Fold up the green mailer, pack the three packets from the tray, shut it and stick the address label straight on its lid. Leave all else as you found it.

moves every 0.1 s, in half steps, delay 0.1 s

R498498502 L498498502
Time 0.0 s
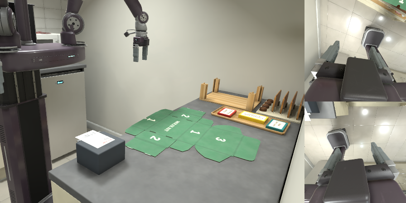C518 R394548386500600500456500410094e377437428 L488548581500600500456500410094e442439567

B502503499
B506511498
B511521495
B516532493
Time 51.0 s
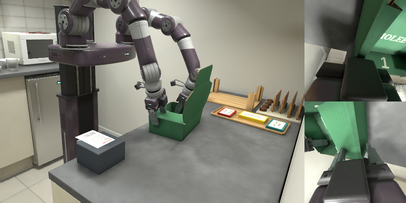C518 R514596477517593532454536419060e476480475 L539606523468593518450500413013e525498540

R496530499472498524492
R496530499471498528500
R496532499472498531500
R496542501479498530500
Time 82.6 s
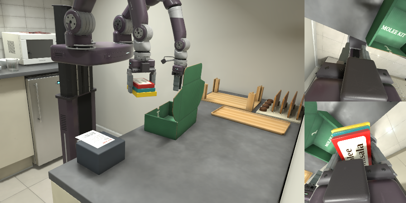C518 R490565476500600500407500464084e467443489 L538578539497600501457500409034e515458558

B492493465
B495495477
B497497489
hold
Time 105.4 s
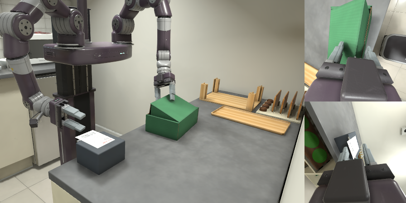C518 R440588435591519462514402484045e384508451 L520584505498587450418527550083e510466545

R484512490 L493522515515500522503
L493532513508500512500
R503498503 L496534509
L497530505
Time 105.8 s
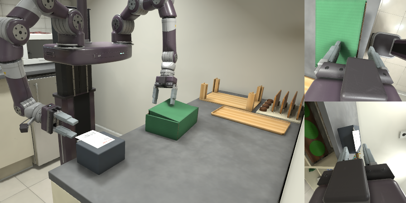C518 R438590434591520463516402488045e383509452 L519588506489590457416515552086e513468544

L499514504500500500495
L503472505
L514434509498500498460
L550434526494500490460
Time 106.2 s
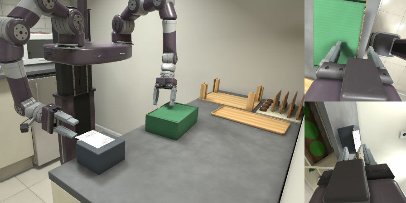C518 R439590433591520463517402487045e383509451 L520585507490589456416516552052e513466545

L585460542489500483460
L606480549486500478460
L602486546486500478500
L565492531491500484500
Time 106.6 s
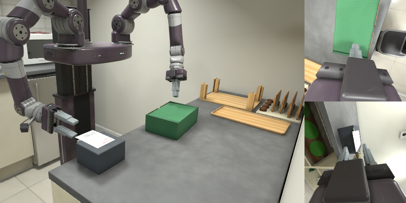C518 R438590434591520463516402487045e383509451 L537579515500586450419529550000e518463554

L524496514
hold
hold
R518504494500500500490
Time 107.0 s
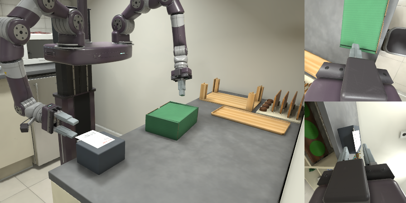C518 R438590433591520463516402487045e383509451 L543579517504585448420535550000e521464559

R540508489500500500481
R548512486
R544512486498500500474
R527506490
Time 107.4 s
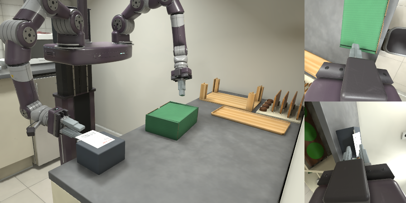C518 R447592430591520463516402488002e392512448 L543579517504585448420535550000e521464559

hold
hold
hold
hold
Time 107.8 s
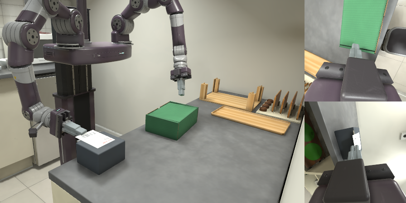C518 R447592430591519462515402489001e393512448 L542579517504585448420535550000e521464559

R509500498
R511482496
R512460494
R513436495
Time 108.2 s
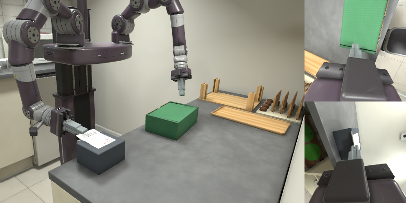C518 R449588429591520462516402488000e395508447 L543579517504585448420535550000e521464559

R516426504
R536436531
R560456559500498500500
R579476577500496498500
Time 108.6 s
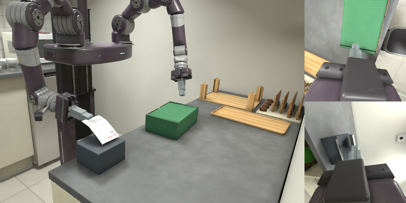C518 R455577432590521463517402488000e399497447 L543579517504585448420535550000e521464559

R587490586500494498500
R588496590
R588496590498496498500
R588494592498496498500
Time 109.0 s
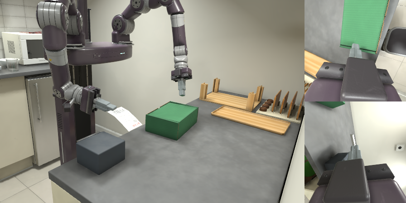C518 R475575451592521465517402488000e426497452 L543579517504585448420535550000e521464559

R588494592500496498500e661510576
R588494592
R588496592500496500500
R588494592500496498500
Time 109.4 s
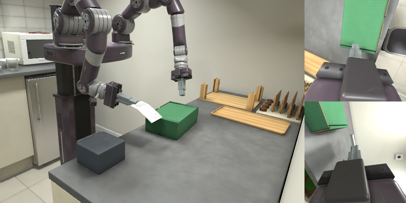C518 R494574470592521468518402489000e459498473 L543579517504585448420535550000e521464559

R588492592500496498500
R586494591
R588494592500496500500
R584494589
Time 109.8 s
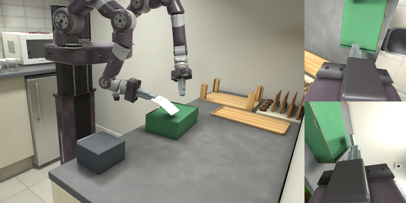C518 R513573488593520470518402489000e474495504 L543579517504585448420535550000e521464559

R579496584502496500500
R547500554
R514502520
R498502500
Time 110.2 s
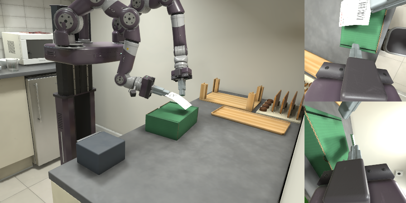C518 R524573500594520472518402489000e476493517 L543579518504585448420535550000e521464559

hold
hold
hold
hold
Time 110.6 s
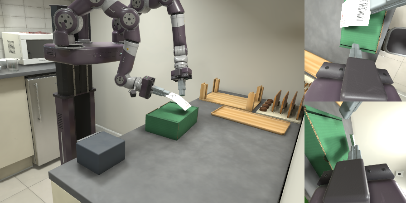C518 R524574500594520472518402489000e476493517 L543579517504585448420535550000e521464559

hold
hold
R496498499
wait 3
R486524499 L498496454500498500500
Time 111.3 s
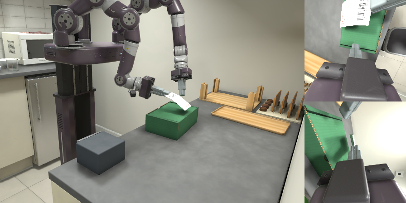C518 R524573500594521472518402489000e476493517 L543579517504585448420535550000e521464559

R476548499 L501494408
R476550497 L499494387500498500500
R485540501 L497498388
R488530506 L487524403
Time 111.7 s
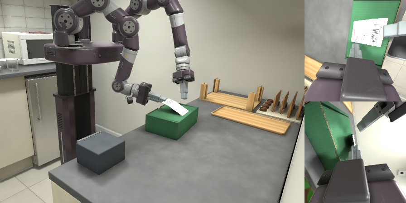C518 R520582499594520472518402489000e476501517 L543578499505585448420534549000e518466550

R488522506498500500500 L479550423
R493512505 L483554457498498500500
R497502503500500500514 L493542486
L498522500
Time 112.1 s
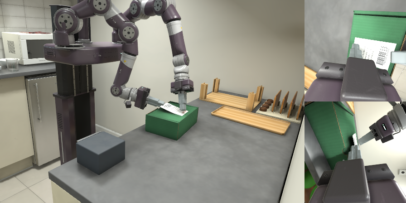C518 R519586500594520472518402490004e475507518 L540589486505585448419534548000e515478539

R498498502
hold
hold
hold
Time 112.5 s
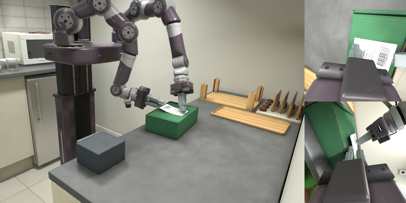C518 R519586500594520472518402490014e475507518 L540589486505585447419535548000e515478539

R495498503 L495504503
R475494513 L484490509
R449486515500500500513 L472476516
R438468486 L460478524
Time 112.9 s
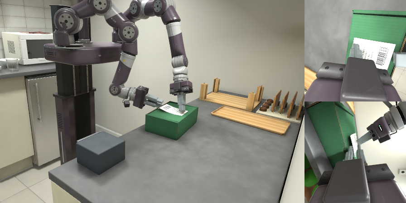C518 R514585502594521472518402489018e474506521 L538587487505585447419534548000e514475539

R440452449498500498525 L455494527
R444440430 L468516515
R449432429500500500516 L487530503
R450428433e456432387 L498522500e502518498
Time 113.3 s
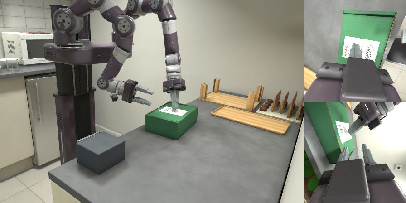C518 R502574490594521472519402489059e472497504 L532589490505585447419535548000e512475540

R452430440 L497504503
R467454464e447456437 L485488511e500504502
R489482487 L471474518
R498494500498500498500 L462476524
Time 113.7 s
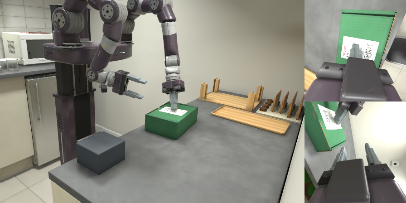C518 R496564482594521472518402489059e462488490 L530587492505585447419535548000e510473541

L457496527
L471518518
L488528506
L498522502
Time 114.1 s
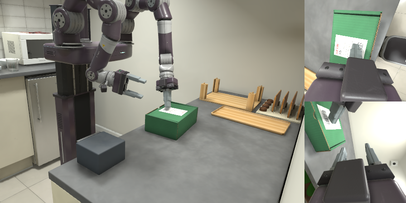C518 R496564482594520472518402490059e462488490 L524589495505585447419535548000e508473541

L500504502
L498488502
L500468508502500500520
L510448537
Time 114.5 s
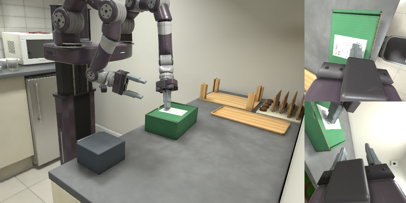C518 R496564482594520472518402490059e462488490 L524587496505585448419534548000e508471541

L519438568500500500540
L522436585
L525436590500500500520
L525438588
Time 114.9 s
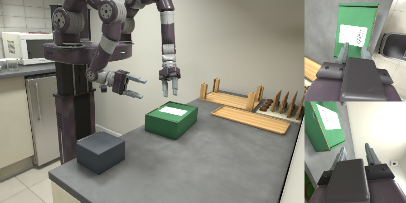C518 R496564482594520472518402490059e462488489 L528575509505585448419535548054e510461550

L523442579
L513464552
L503486521
hold
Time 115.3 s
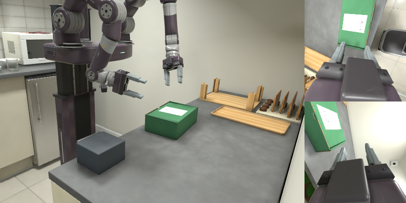C518 R496564482594520472518402490059e462488489 L532566523505585448419535548060e511450563

hold
hold
hold
hold
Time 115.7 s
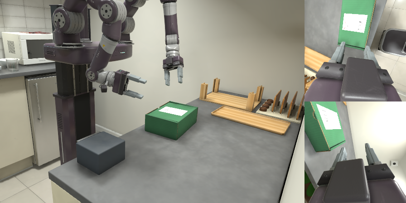C518 R496564482594520472518402490059e462488490 L532566523505585448419534548060e511450564

hold
hold
hold
hold
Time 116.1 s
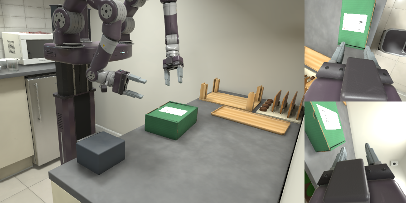C518 R496564482594520472518402490059e462488490 L532566523505585448419534548060e511450564

hold
hold
hold
hold
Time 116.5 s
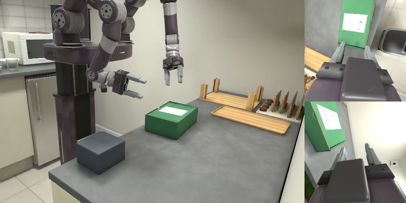C518 R496564482594520472518402490059e462488490 L532566523505585448419534548060e511450564

done
